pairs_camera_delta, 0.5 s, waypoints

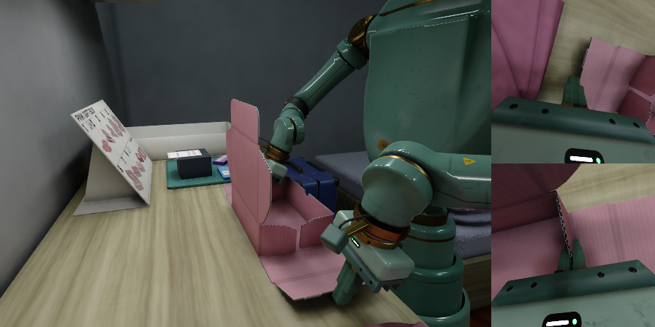R 25 97 807, -44 89 15, -27 -29 92, 2. L 149 202 443, -21 88 43, -28 -47 84, 0. Base. Camera 355, -1 -95 -30

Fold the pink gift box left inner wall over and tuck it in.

R: position x=+2 y=+6 z=+2 rotation rx=-0.3 ry=-0.1 rz=-0.1 grip=-2 | L: position x=-10 y=-31 z=+24 rotation rx=+2.5 ry=-0.2 rz=+0.6 grip=+1 | base forward=+0 left=+0 turn_left=+0.0
